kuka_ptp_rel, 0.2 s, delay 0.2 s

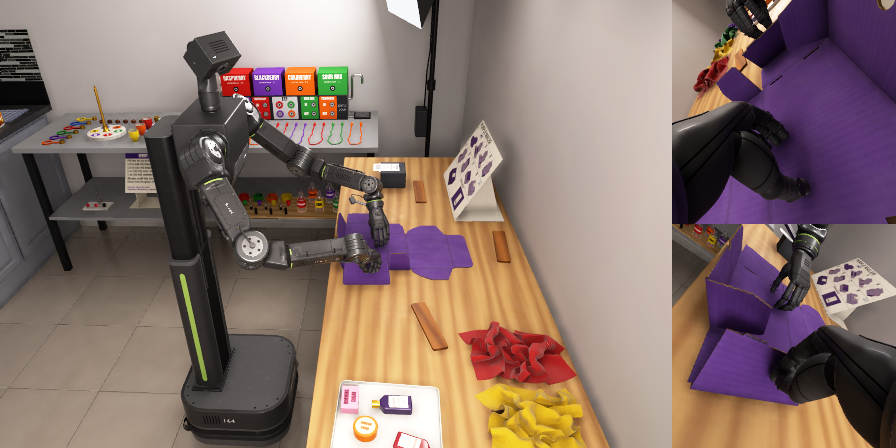R joints 33 38 -40 76 85 -58 -59, 541 -191 53, 5 11 -99, 38 92 12, 0, tips 11 41 101, 19 42 105, 3 48 104, -11 43 102, -23 45 92. L joints 41 12 -40 56 65 -63 -60, 570 54 15, 1 0 -100, -26 96 -1, 51, tips 13 -8 104, 18 -71 105, 3 -71 105, -10 -71 102, -23 -73 92. Torso joints 856. Base. Camera 567 -1558 1037, -7 86 -51, 100 7 -3

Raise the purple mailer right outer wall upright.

R: PTP_REL {A1 2.29, A2 0.22, A3 -1.02, A4 2.28, A5 -0.90, A6 -3.03, A7 2.01}
R: SET_thumb({thumb_x -0.5, thumb_y -1.7, thumb_z 0.2})
R: SET_little({little_x -0.1, little_y -1.0, little_z 0.0})
L: GRIP(48.8)
